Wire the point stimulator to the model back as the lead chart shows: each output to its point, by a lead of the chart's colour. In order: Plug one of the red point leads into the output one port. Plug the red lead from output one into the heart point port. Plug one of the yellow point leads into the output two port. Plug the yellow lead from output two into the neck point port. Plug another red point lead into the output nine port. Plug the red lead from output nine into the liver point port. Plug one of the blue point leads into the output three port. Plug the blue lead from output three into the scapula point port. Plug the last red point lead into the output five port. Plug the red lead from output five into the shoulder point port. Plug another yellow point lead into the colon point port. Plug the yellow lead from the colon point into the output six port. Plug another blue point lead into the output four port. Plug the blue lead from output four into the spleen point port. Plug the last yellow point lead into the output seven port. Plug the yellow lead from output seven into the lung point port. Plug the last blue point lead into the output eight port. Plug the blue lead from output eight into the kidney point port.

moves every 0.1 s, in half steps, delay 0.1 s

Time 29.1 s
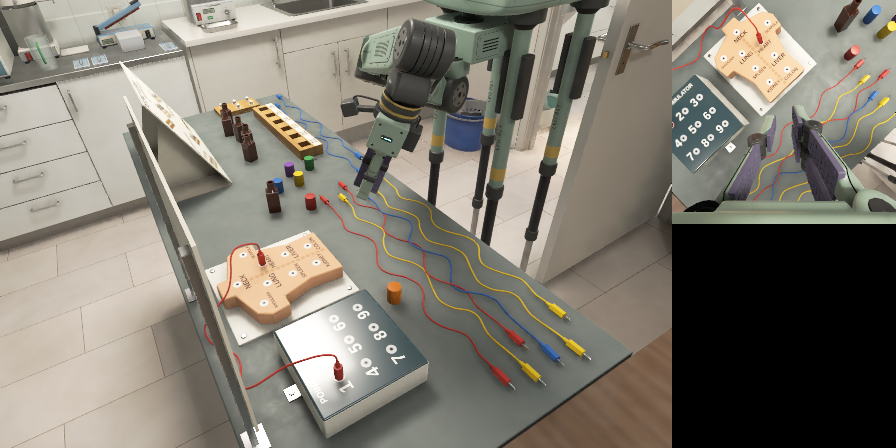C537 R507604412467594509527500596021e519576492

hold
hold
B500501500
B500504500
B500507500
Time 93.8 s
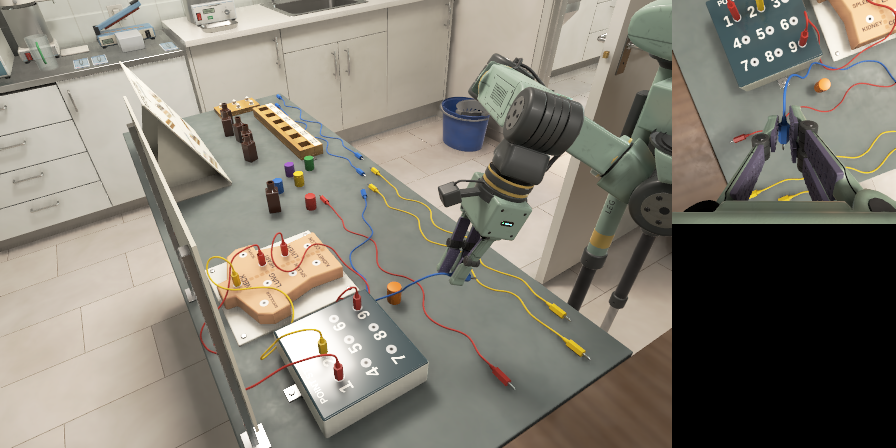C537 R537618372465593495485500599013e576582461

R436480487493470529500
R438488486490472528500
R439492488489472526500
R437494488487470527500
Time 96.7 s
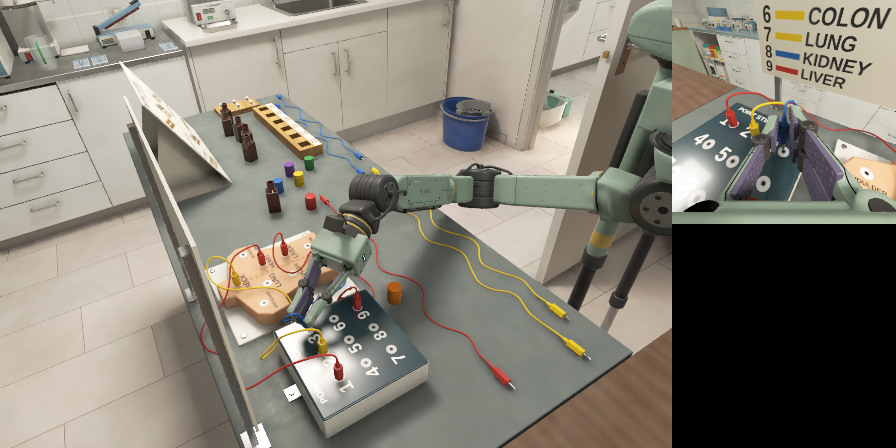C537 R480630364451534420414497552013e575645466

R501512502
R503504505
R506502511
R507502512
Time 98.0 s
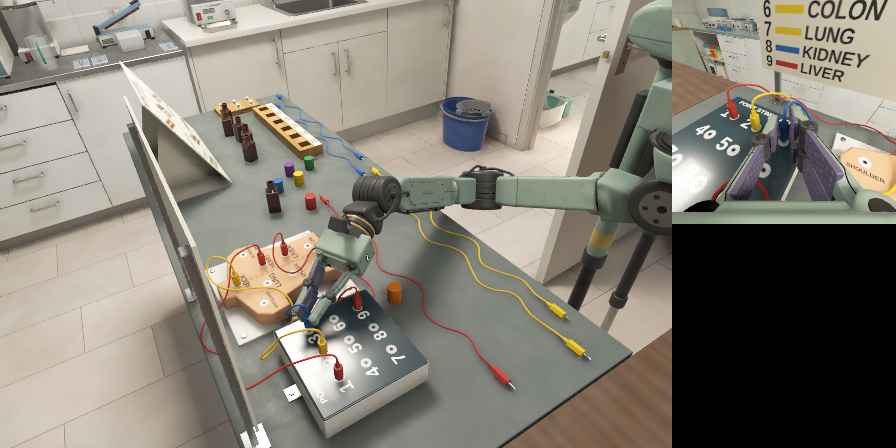C537 R481632367450534420414497552013e577647467

R499518498
R499524498504500498500
R499524498
R499526498
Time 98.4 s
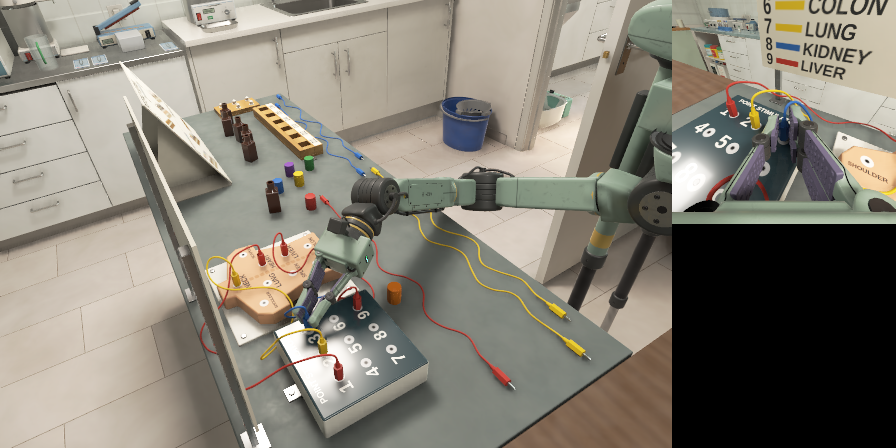C537 R481633367451534420414498551013e577648467

R498524496506500494500
R498516496510500493500
R499508498504500495500
R500504500497500499500
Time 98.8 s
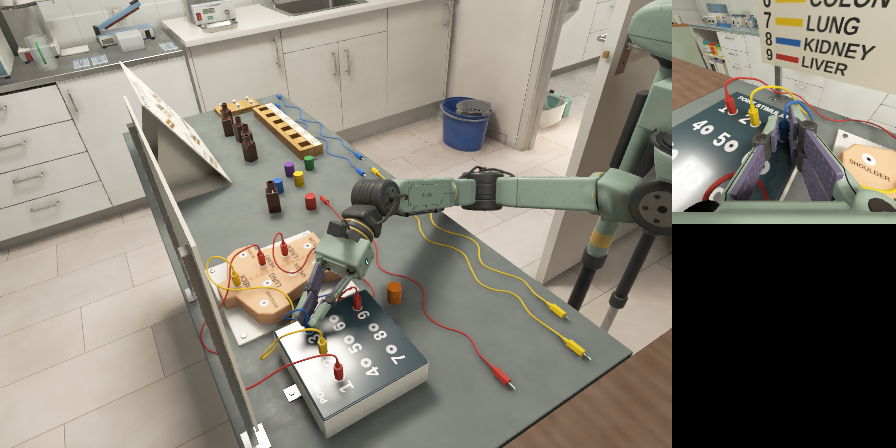C537 R481635367451536420414497551012e577647467

R500502500
R499500498498500501500
hold
hold
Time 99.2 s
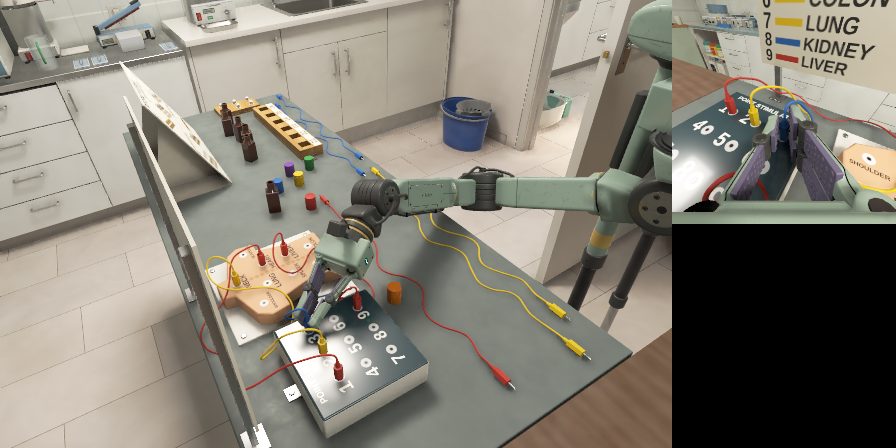C537 R481635367451535420414498551012e577647467

R499500498500500500510
R499500498500500500508
hold
hold
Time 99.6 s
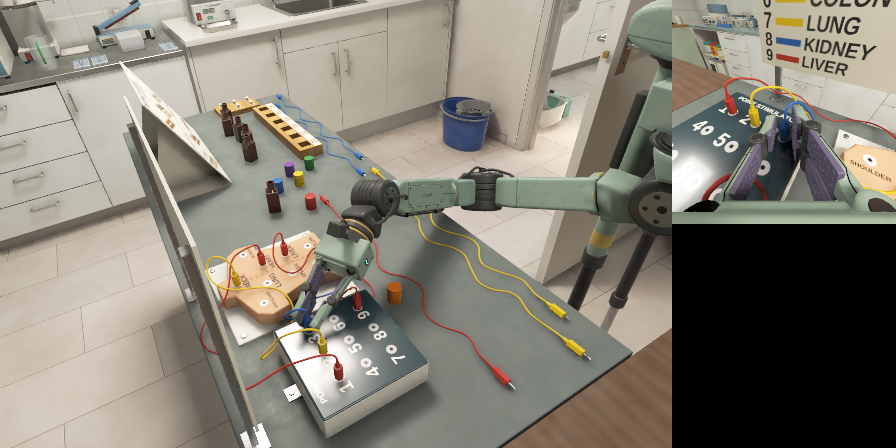C537 R481635367451535420414498551020e577647467

R503498505
R513492520
R524482540
R532468564504500498500
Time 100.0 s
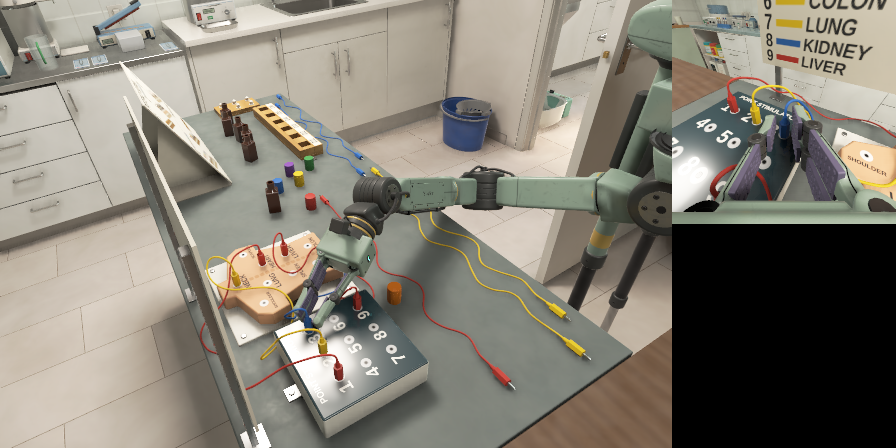C537 R483634369451535420414498551020e578647468

R536458579509498495500
R532446585517494489500
R527440588525490484500
R521442586532488483500
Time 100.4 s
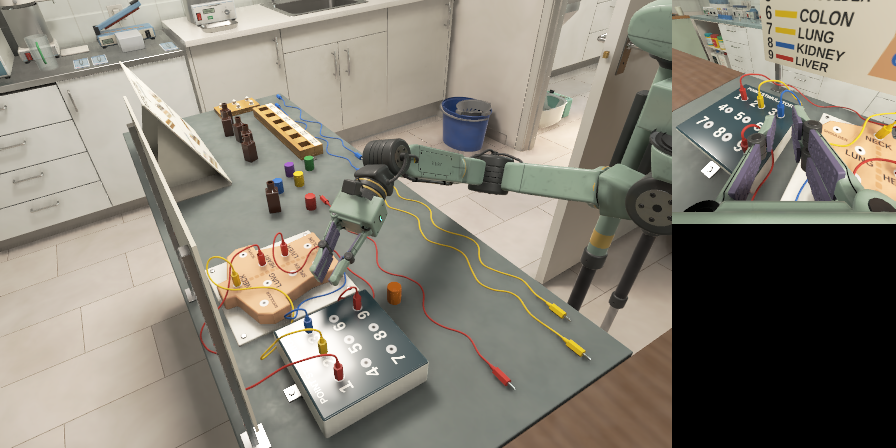C537 R490625385455544422413498549020e584642476

R518450584532488483500
R515464587533490482500
R514480590533490482500
R514498590534488484500
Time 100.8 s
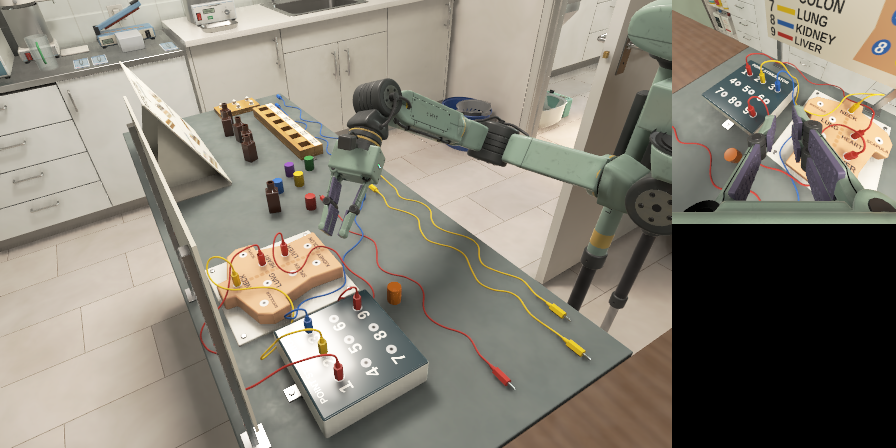C537 R493616403467565432409498542020e584623480

R516512589534488484500
R515520587534490484500
R514524590537490485500
R516526589536488487500
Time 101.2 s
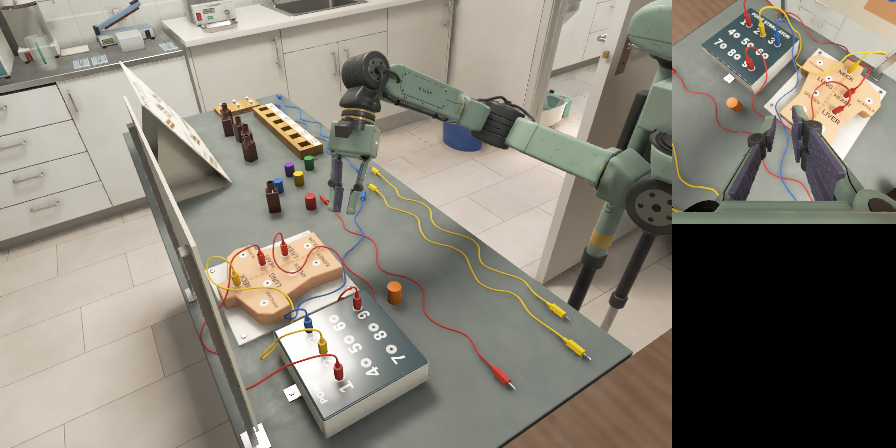C537 R497618421480582447406500535020e584611480

R517528591536488487500
R517528595536488487500e508456498
R518528597537488489500e517448502
R520528601535488490500e525442505
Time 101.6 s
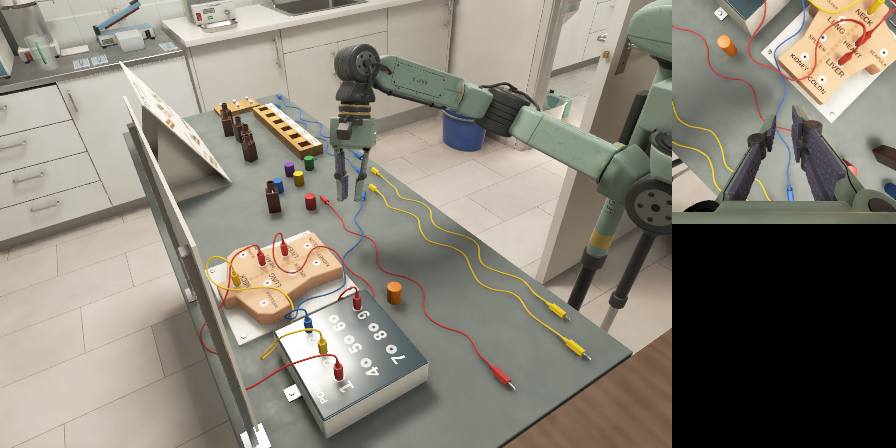C537 R500624440491594468404500527020e586603480

R519528603534488491500e525452505
R518528601530490493500
R518528597527492495500
R517522586523492497500
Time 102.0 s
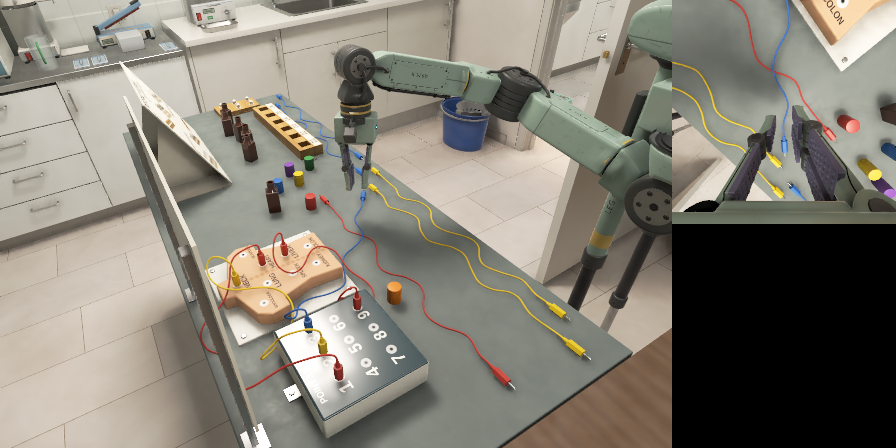C537 R504630461499599489402501519020e590595481

R514514572519494497500
R508508541511496499500
R502508517
R499506503
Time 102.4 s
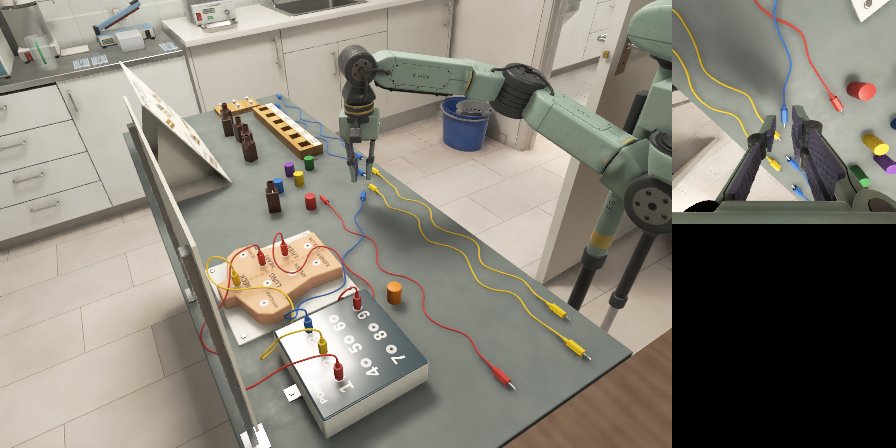C537 R507633473500600499401500515020e593594483

R500504500
R500502500
hold
R500502500
hold
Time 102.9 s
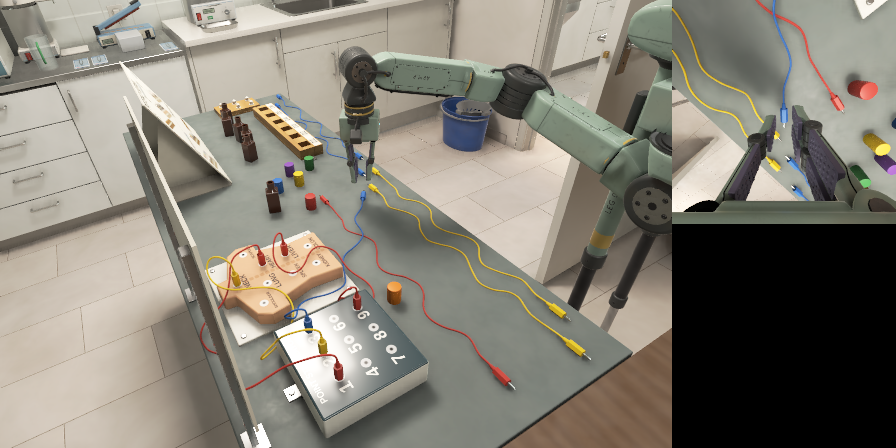C537 R507634474500600500401500516020e594594484

R500504500
R501524502500498500500
R501550502500496500500
R502564504
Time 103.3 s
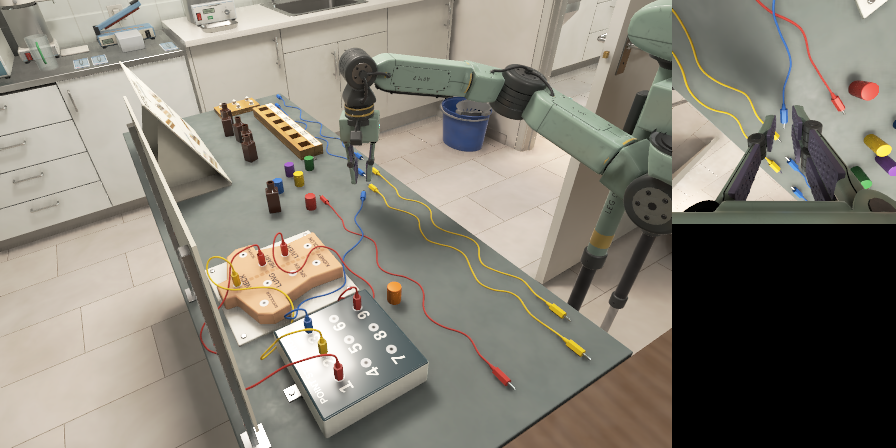C537 R507635474500600500401500515020e594595484

R501562502500498500500
R501550502
R500536500
R500518500
